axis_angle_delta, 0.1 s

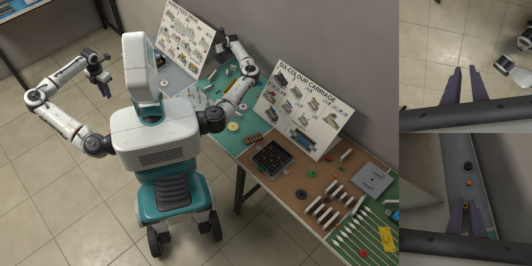R 717 -447 834, 60 10 -79, 16 -99 0, 12. L 470 220 937, 0 -1 -100, -69 -73 0, 19. Base. Camera -719 -54 2150, 56 -9 -82, -23 -97 -6

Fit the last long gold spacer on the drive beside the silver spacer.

right position: -1.6 -0.3 2.2; rotation: 0.74 0.60 0.30 0.1; gripper: 0.0
base: 0.0 0.0 0.0
